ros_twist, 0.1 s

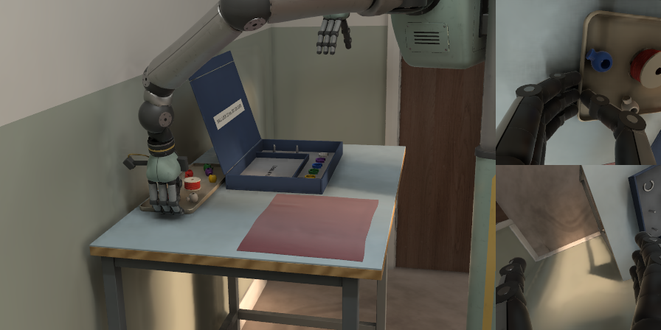R 514 -317 299, 0 0 -100, 0 100 0, 126, tips 0 -75 145, 23 74 147, 0 74 147, -23 74 147. L 505 498 18, 7 -21 -98, 33 -92 22, 0, tips 0 11 144, 23 -6 146, 0 -5 146, -23 -6 146. Base. Camera -499 1568 535, 57 -78 -28, -81 -58 -4

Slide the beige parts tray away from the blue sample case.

right_twist: {linear: {x: 0.000, y: 0.000, z: 0.000}, angular: {x: 0.00, y: 0.00, z: 0.00}}
right_gripper: {position: 0.126}
right_thumb: {thumb_x: 0.000, thumb_y: 0.000, thumb_z: 0.000}
right_index: {index_x: 0.000, index_y: 0.000, index_z: 0.000}
right_middle: {middle_x: 0.000, middle_y: 0.000, middle_z: 0.000}
right_ring: {ring_x: 0.000, ring_y: 0.000, ring_z: 0.000}
left_twist: {linear: {x: 0.000, y: 0.000, z: 0.000}, angular: {x: 0.00, y: 0.00, z: 0.00}}
left_gripper: {position: 0.000}
left_thumb: {thumb_x: 0.000, thumb_y: 0.000, thumb_z: 0.000}
left_index: {index_x: 0.000, index_y: 0.018, index_z: -0.009}
left_middle: {middle_x: 0.000, middle_y: 0.000, middle_z: 0.000}
left_ring: {ring_x: 0.000, ring_y: 0.017, ring_z: -0.001}
cmd_vel: {linear: {x: 0.000, y: 0.000}, angular: {z: 0.00}}
